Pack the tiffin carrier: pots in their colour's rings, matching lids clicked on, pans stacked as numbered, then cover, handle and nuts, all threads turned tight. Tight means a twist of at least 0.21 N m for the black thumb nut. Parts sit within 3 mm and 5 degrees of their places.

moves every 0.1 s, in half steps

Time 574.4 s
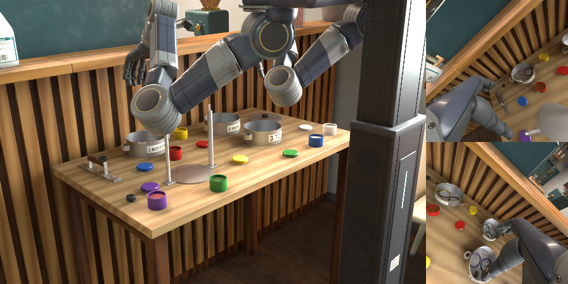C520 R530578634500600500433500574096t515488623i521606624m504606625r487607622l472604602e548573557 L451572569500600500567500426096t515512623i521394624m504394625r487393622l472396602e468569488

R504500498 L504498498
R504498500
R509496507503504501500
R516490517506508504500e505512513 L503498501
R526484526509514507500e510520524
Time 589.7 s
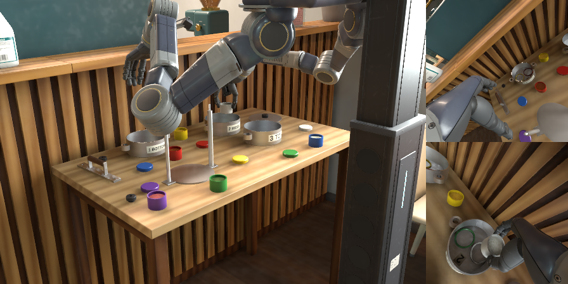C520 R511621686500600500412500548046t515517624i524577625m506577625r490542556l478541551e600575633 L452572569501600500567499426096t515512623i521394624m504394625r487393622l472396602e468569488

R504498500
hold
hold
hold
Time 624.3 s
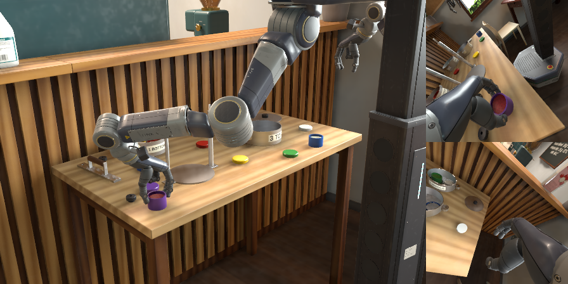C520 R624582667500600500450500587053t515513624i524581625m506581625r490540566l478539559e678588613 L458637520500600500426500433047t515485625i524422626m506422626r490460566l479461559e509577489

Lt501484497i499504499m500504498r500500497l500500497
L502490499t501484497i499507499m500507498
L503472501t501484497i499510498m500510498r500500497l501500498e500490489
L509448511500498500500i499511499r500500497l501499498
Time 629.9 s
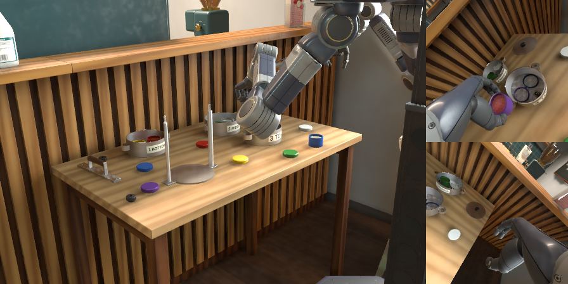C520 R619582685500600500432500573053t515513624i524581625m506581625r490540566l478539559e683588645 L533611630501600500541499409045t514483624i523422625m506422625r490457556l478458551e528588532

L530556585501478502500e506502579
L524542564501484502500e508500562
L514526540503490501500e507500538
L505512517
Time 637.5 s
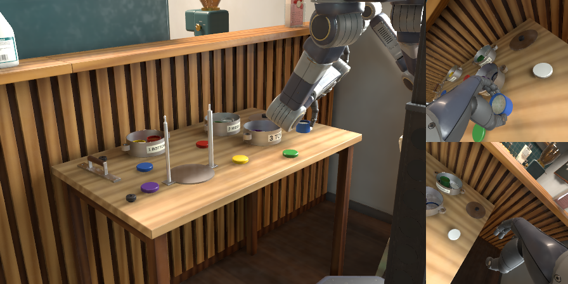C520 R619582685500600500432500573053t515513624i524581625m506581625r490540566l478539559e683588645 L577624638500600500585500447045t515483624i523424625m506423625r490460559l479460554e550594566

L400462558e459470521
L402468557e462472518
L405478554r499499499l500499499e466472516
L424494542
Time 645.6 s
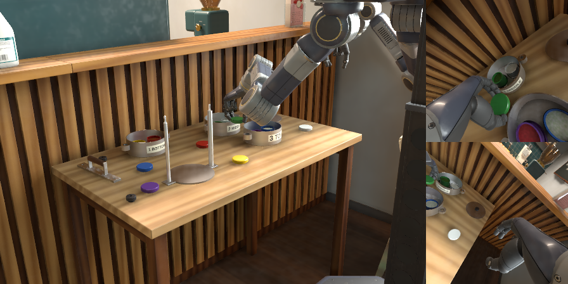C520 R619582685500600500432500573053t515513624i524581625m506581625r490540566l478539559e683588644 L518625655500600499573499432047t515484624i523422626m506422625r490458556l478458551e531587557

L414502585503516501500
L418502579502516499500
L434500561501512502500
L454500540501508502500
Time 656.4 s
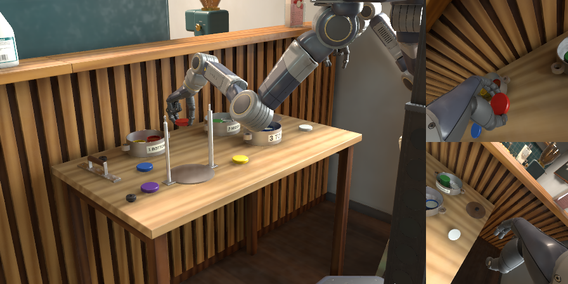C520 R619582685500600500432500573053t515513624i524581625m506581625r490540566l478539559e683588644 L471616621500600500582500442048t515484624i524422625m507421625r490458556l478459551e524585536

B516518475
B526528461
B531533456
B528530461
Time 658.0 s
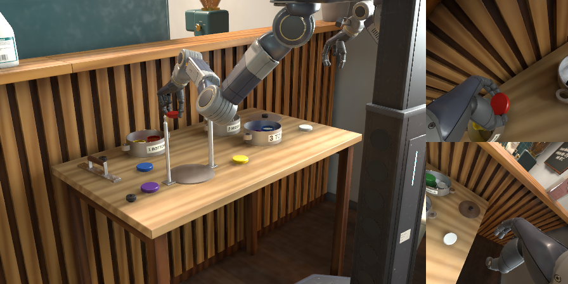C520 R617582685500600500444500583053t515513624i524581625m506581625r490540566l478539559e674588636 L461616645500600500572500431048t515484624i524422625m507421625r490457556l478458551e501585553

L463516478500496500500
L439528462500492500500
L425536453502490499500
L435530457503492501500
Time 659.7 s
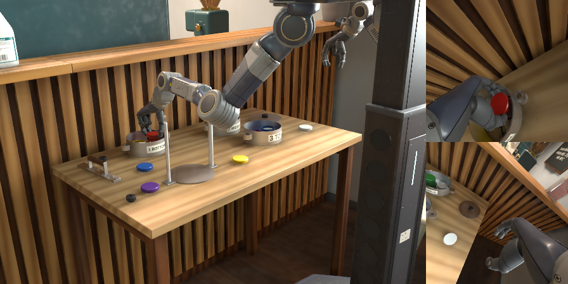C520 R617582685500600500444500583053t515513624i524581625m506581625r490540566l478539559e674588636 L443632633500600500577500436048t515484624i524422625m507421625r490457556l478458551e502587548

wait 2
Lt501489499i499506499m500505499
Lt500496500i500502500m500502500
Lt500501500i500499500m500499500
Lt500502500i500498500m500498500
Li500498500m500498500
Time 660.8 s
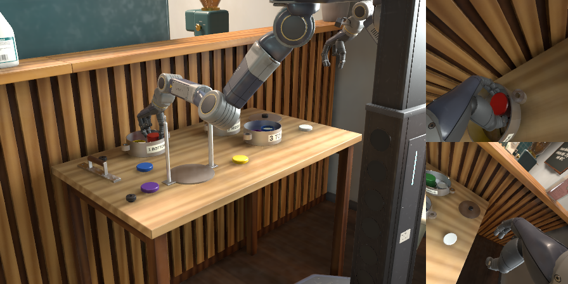C520 R617582685500600500444500583053t515513624i524581625m506581625r490540566l478539559e674588636 L443633633500600500577500436053t515487624i524419625m507419626r490457556l478458551e503587548

L499476498r500501505l500501504
L499480498r500501503l500501503
L500488500r500499505l501501506
L500494500
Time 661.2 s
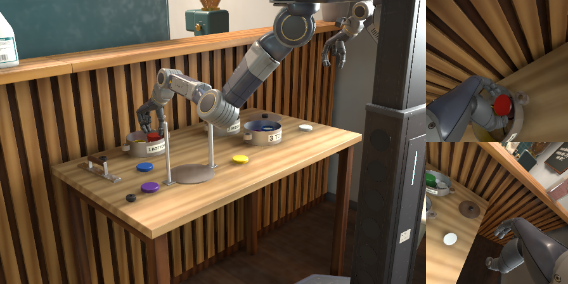C520 R617582685500600500444500583053t515513624i524581625m506581625r490540566l478539559e674588636 L443629634500600500577500436053t515488624i524419625m507419626r490459561l478461556e502586548

hold
Lr500500502
Lt500496500i500504500m500505500r500501502
Lt500488500i500512500m500512500
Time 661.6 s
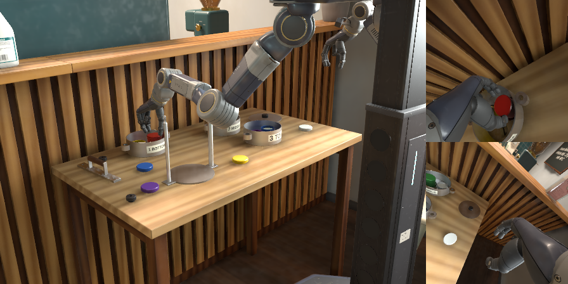C520 R617582685500600500444500583053t515513624i524581625m506581625r490540566l478539559e674588636 L443629634500600500577500436049t515486624i524421625m507422626r490459566l479461559e502586548

Lt500488500i500512500m500512500
Lt500489500i500507500m500506500
Lt500497500i500505500m500505500
Lt500497500
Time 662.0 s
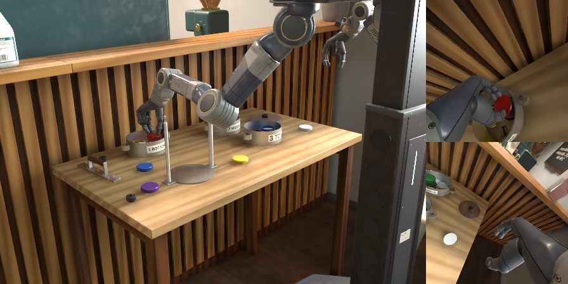C520 R617582685500600500444500583053t515513624i524581625m506581625r490540566l478539559e674588636 L443629634500600500577500436028t515474625i524431626m507431626r490460566l479461559e502586548

Lt500497499i499503499m500504499r500500499
Lt500498500i500501500m500501500r499500500
hold
L501506497
L501512497
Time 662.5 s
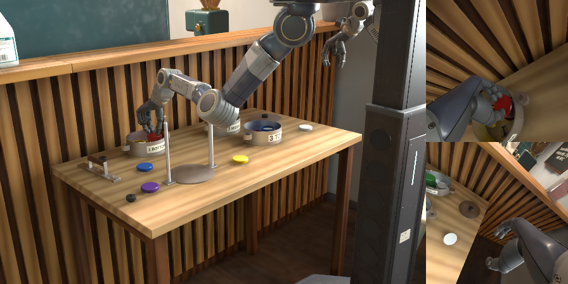C520 R617582685500600500444500583053t515513624i524581625m506581625r490540566l478539559e674588636 L443629634500600500577500436023t515472624i524434626m507434626r490460566l479461559e502586548

L502516499r501500500
L502524499
L501530497499500498500i499499500m500499500
L501534497
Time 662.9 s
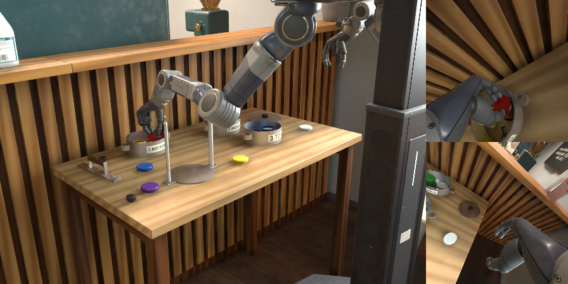C520 R617582685500600500444500583053t515513624i524581625m506581625r490540566l478539559e674588636 L443630634499600501577501436024t515473624i524434625m507434625r490460566l479461559e502586549

L501536497
L500532496i500499500
L500520496
L502506495i501499500
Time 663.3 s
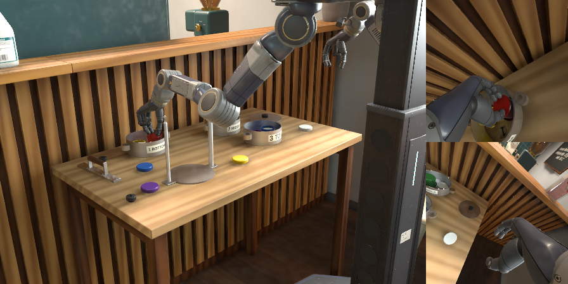C520 R617582685500600500444500583053t515513624i524581625m506581625r490540566l478539559e674588636 L443630634500600500577500436024t514473624i523434625m507434625r491460566l479461559e502586549

L500490496m499499500e497498493
L500478496e493492492
L502476495
hold
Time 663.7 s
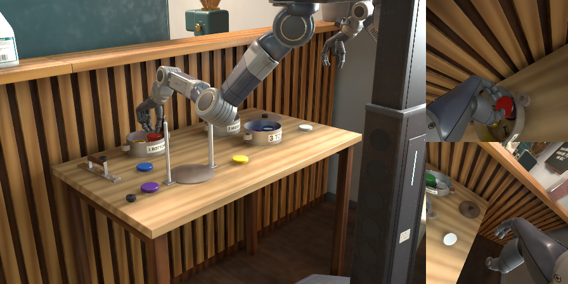C520 R616582685500600500444500583053t515513624i524581625m506581625r490540566l478539559e674588636 L443627634500600500577500436024t515472624i524433625m506433625r491460566l479461559e501585548

Lm501501500
L500500500
L499498498t500505500i500496500m500496500
L501486491t500513500i500488500m500487500
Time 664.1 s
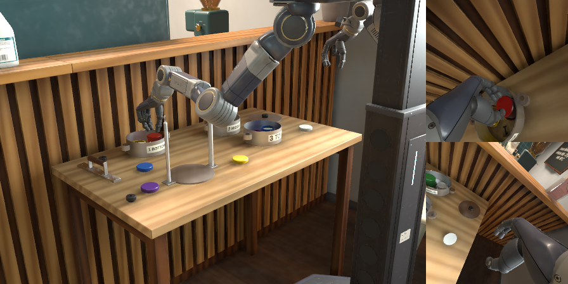C520 R617582685500600500444500583053t515513624i524581625m506581625r490540566l478539559e674588636 L443627633500600500577500436025t515473625i524432625m506433625r491460566l479461559e501585548

L503474475500504500500t500520500i500480500m500480500
L507474439500518500500
L509484406500534500500
L510494381500542500500
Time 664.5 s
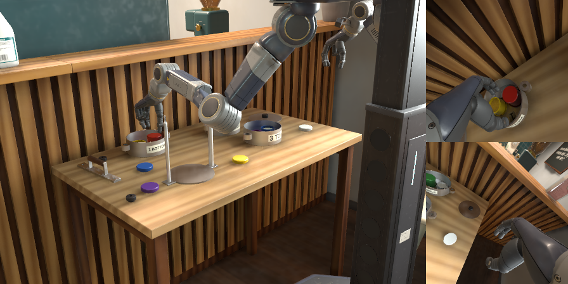C520 R617582685500600500444500583053t515513624i524581625m506581625r490540566l478539559e674588636 L444622621500600500568500427063t515492625i524413625m506414625r491460566l479461559e504588538

L511502373500546500500
L511506373499546498500t500501500e535508427
L511508373499546498500e529500434
L512508370499544498500
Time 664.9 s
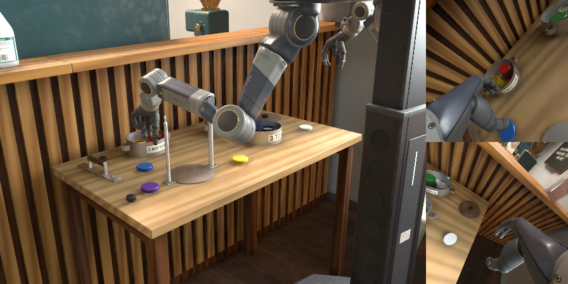C520 R617582685500600500444500583053t515513624i524581625m506581625r490540566l478539559e674588636 L446623594500600500540500408066t515494625i524413625m506413625r491460566l479461559e513591522

L512508370499544498500
L512508370499544498500
L510508371500544500500
L511508373500544500500e497472456
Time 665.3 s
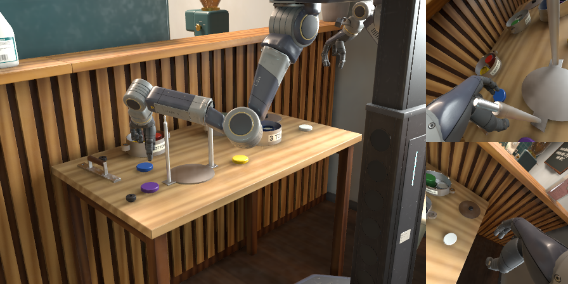C520 R617582685500600500444500583053t515513624i524581625m506581625r490540566l478539559e674588636 L449624569500600501512501401066t515494625i524413625m506413625r491460566l479461559e517589513

L510506381497542499500e491468456
L508504408497532499500
L506502441499520498500
L504500472
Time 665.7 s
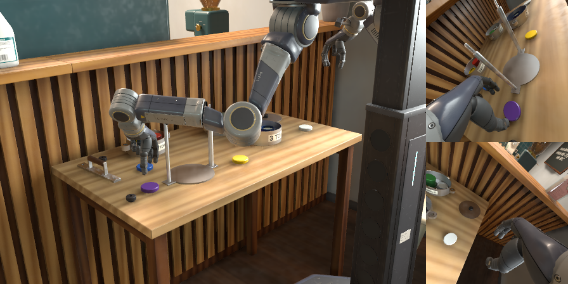C520 R616582685500600500444500583053t515513624i524581625m506581625r490540566l478539559e674588636 L450626547500600501485501401066t515494625i524413625m506413625r491460566l479461559e516584506

L503500490
hold
L502498499
hold
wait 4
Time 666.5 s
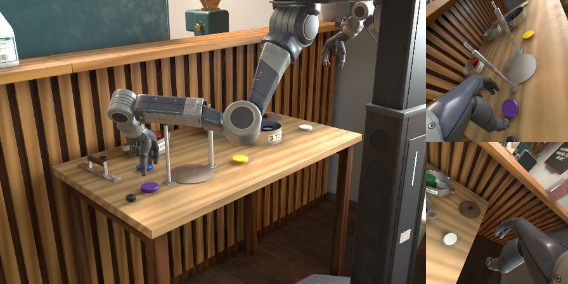C520 R616582685500600500444500583053t515513624i524581625m506581625r490540566l478539559e674588636 L451626545500600500483500401066t515494625i524413625m506413625r491460566l479461559e516584506

L503518501500502500500
L501540502
L500558500
L500562500499500503500
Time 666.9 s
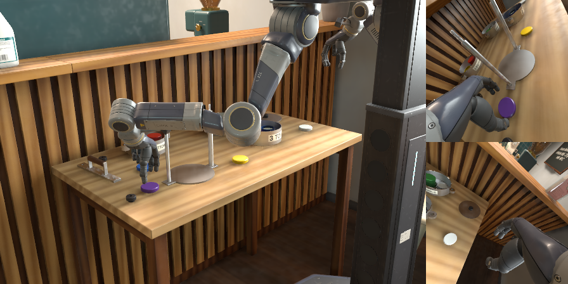C520 R616582685500600500444500583053t515513624i524581625m506581625r490540566l478539559e674588636 L450634545501600500482500402066t515494625i524413625m506413625r491460566l479461559e516585508

L502550499
L504532498
L502514499
hold
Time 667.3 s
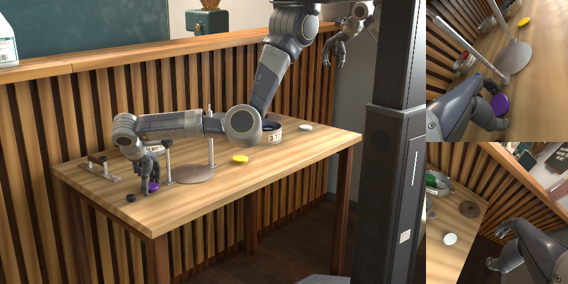C520 R616582685500600500444500583053t515513624i524581625m506581625r490540566l478539559e674588636 L450642545500600500482500402066t515494625i524413625m506413625r491460566l479461559e517587509

hold
Lt500496500i500505500m500504500
Lt500488500i500513500m500512500
Li500513500m500512500
Lt500489500i500506500m500507500
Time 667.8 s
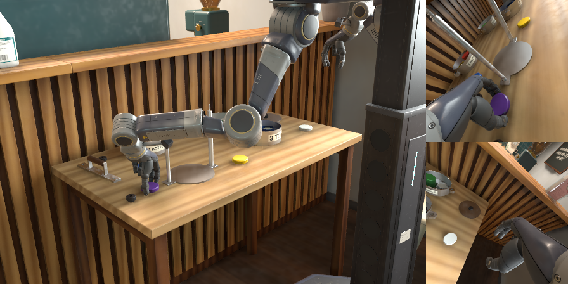C520 R616582685500600500444500583053t515513624i524581625m506581625r490540566l478539559e674588636 L450642545499600500482500402049t515487625i524423625m506422625r491460566l479461559e517587509

Lt500499500i499500500m500500499
Lt501493499i499502500m500502499r499500499l500499499
Lt501488498i499506499m500506498r500500497l500500497
Lt501486498i499507499m500507499r500500497
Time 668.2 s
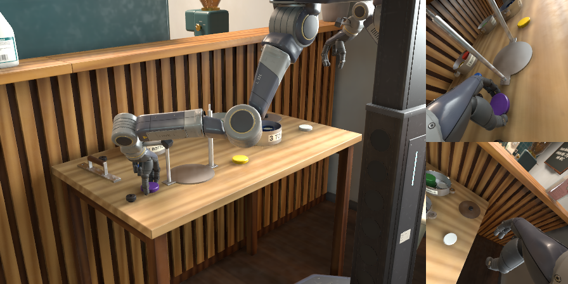C520 R616582685500600500444500583053t515513624i524581625m506581625r490540566l478539559e674588636 L450642545499600500482500402048t515485624i524422625m506422625r490460565l479461558e517587509

L502496499t500486498i499509499m500509499r500500497l501500497
L502480499r500500497
L502460504r500500497l501499498e497490488
L505436524t501485498r500500497l500500498e495490489
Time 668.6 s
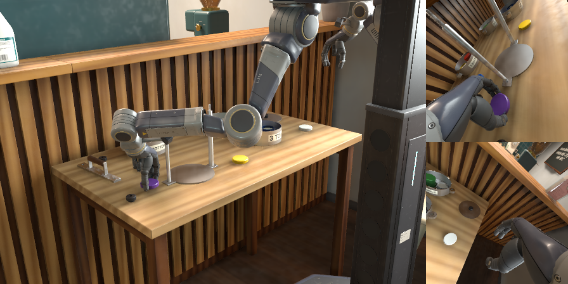C520 R616582685500600500444500583053t515513624i524581625m506581625r490540566l478539559e674588636 L450638546499600500482500402047t515486624i524423625m506423626r490460561l479461555e517586508

L510424550500496500500e495496498
L513438585500488500500r500499497l500500498
L517464610502480499500
L519484620502478499500
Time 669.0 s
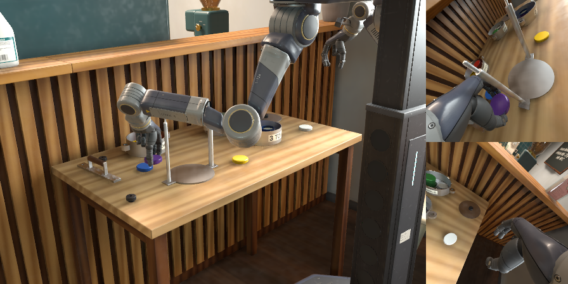C520 R617582685500600500444500583053t515513624i524581625m506581625r490540566l478539559e674588636 L452626560499600499488499401047t515486624i524423625m506423626r490459558l479461553e517588511

L519494622500480500500r499499498l500499499
L525498619500480500500e495516536
L533498618503480501500e499514535
L542500615503478501500r500498499l500499499
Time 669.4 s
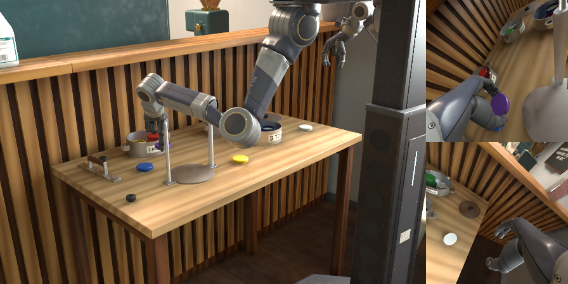C520 R616582685500600500444500583053t515513624i524581625m506581625r490540566l478539559e674588636 L457625587500600499504499400047t515486624i524423625m506423626r490458556l478460552e516591519

L552500611500478500500
L563498606500478500500
L572498598503478501500
L586500588503476501500e525522535
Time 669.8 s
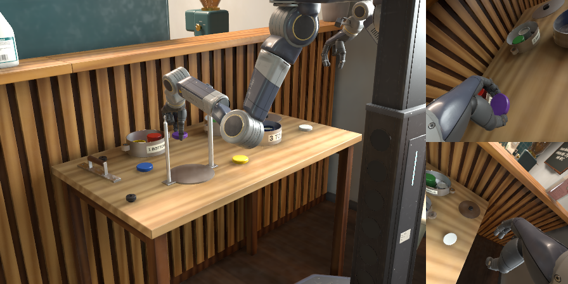C520 R617582685500600500444500583053t515513624i524581625m506581625r490540566l478539559e674588636 L471625614500600500522500403047t515486624i524423625m506423626r490457556l478459551e518596529

L595498580500476500500
L601498569500478500500
L606500558503478501500
L613500549503478501500
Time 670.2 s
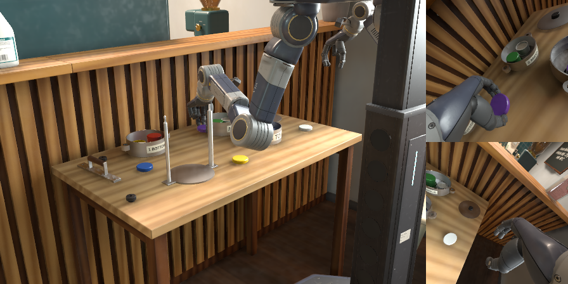C520 R617582685500600500444500583053t515513624i524581625m506581625r490540566l478539559e674588636 L490625629500600499537500407047t515486624i524423625m506423626r490457556l478459551e526600537

L617500539500480500500
L619500532500482500500e524508527
L617500528500482500500
L614500525500480500500
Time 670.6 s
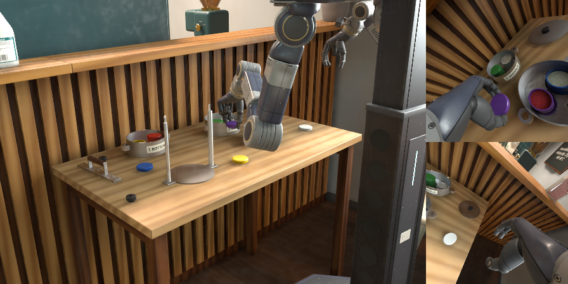C520 R617582685500600500444500583053t515513624i524581625m506581625r490540566l478539559e674588636 L519625638499600500552500414047t515486624i524423625m506423626r490457556l478459551e533603543

L609500523500482500500
L583498518502486499500
L552498511501492497500
L525500503
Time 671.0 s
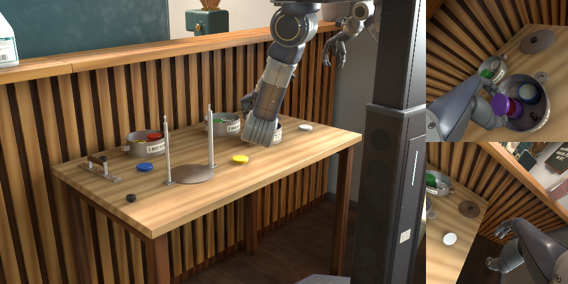C520 R617582686500600500444500583053t515513624i524581625m506581625r490540566l478539559e674588636 L537625643499600500561500420047t515486624i524424625m506423626r490457556l478459551e531602551

L508500499
L501500497500500500500
hold
L497502499
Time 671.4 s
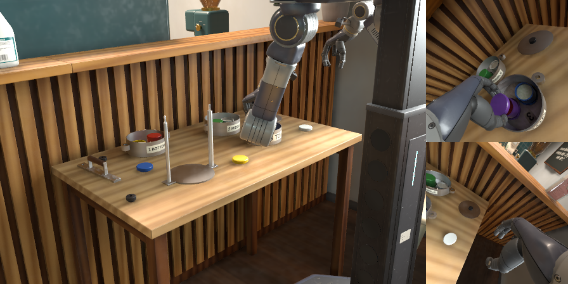C520 R617582685500600500444500583053t515513624i524581625m506581625r490540566l478539559e674588636 L538625643500600500561500421047t515486624i524424625m506423626r490457556l478459551e530602552

L494514500
L491526499500498500500e503502490
L495528498
L497524499
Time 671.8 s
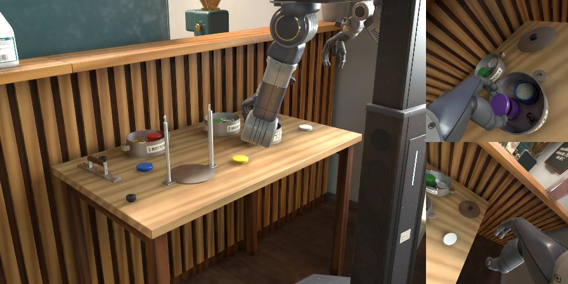C520 R617582685500600500444500583053t515513624i524581625m506581625r490540566l478539559e674588636 L537629643499600500561500421047t515486624i524423625m506423626r490457556l478459551e531603550

L501520497
L501516497
L499508498
hold
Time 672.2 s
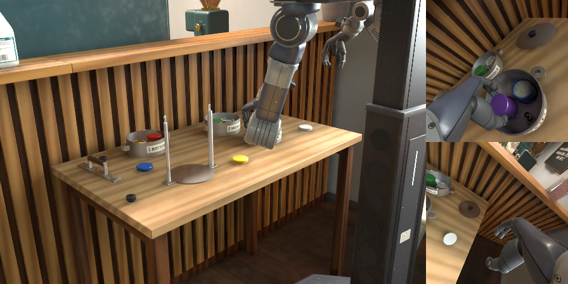C520 R617582685500600500444500583053t515513624i524581625m506581625r490540566l478539559e674588636 L537633643500600500561500421047t515486624i524424625m506423626r490457556l478459551e533603549

hold
L499500498t500489498i500505499m499506498
Lt500496500i500502500m500502500
Lt500501500i500499500m500499500
Lt500502500i500497500m501497500
Lt500502500i500497500m500497500
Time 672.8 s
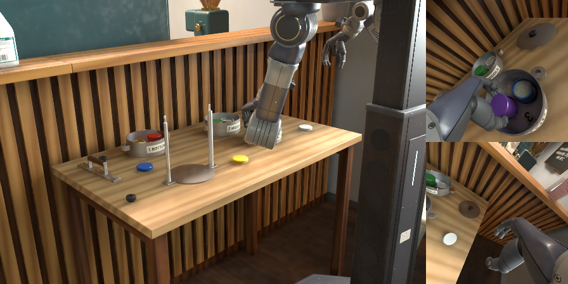C520 R617582685500600500444500583053t515513624i524581625m506581625r490540566l478539559e674588636 L537633643500600500562500421052t515489624i524422625m507421625r490457556l478459551e533603549

hold
L499498498
L499490498t500499500i500498500m500498500r500501502l500501501
L501482497m500499500r500504504l501502505
L500478496
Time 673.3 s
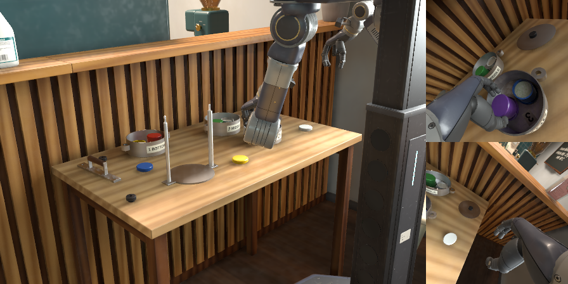C520 R617582685500600500444500583053t515513624i524581625m506581625r490540566l478539559e674588636 L537631643500600500561500421054t515489624i524419625m506419626r490458558l478460552e532603550

L500480496t500499500r500502503
L500488496t500499500r500500502l500500503
Lr500500502l500500503
Lr500500502
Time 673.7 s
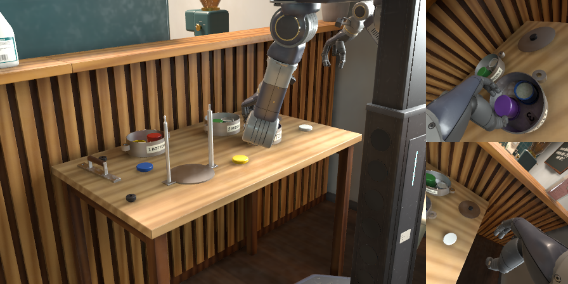C520 R617582685500600500444500583053t515513624i524581625m506581625r490540566l478539559e674588636 L537629643500600500561500421054t515488624i524419625m506419626r490460562l478461557e532603550

Lr500500502
Lr500500502l501500502
Lr500500502
Lr500500502
L498500496r500500502
hold
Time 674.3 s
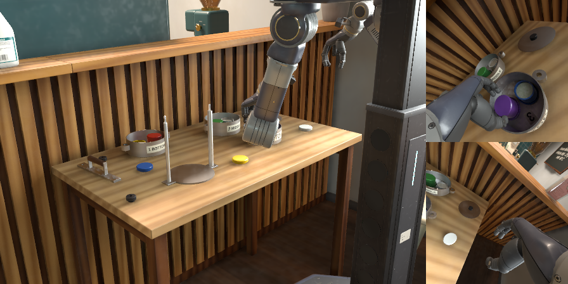C520 R617582685500600500444500583053t515513624i524581625m506581625r490540566l478539559e674588636 L537629643500600500562500421053t515488624i524419625m506419626r490460565l479461560e532603550

hold
L499498498
hold
Lt500492500i500508500m500509500
Lt500488500i500512500m500512500
Lt500488500i500512500m500512500
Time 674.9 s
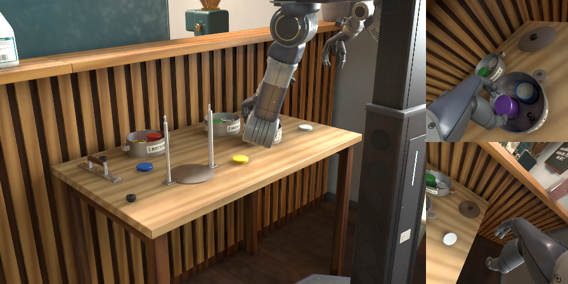C520 R617582685500600500444500583053t515513624i524581625m506581625r490540566l478539559e674588636 L537629643500600500561500421040t515482625i524426626m506426626r490460566l479461560e532603550

Lt500491500i500506500m500506500
Lt500497500i500504500m500504500
Lt500501500i500502500
Lt500496499i499504499m500504499r500499499l500500499
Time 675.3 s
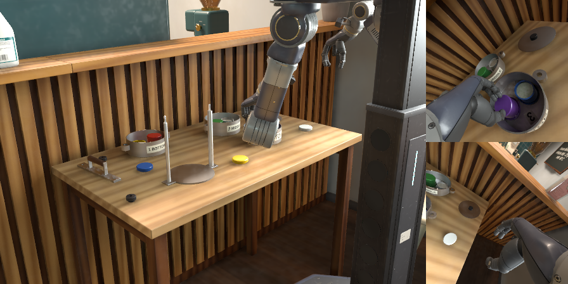C520 R617582685500600500444500583053t515513624i524581625m506581625r490540566l478539559e674588636 L537629643500600500561500421026t515475625i524433626m506434626r490460566l479461560e532603550

Lt500498500i500501500m500500499r500499500l500501500
L499504498m500499500l500501500
L499510498r500500501l500500501
L501514497l500499500
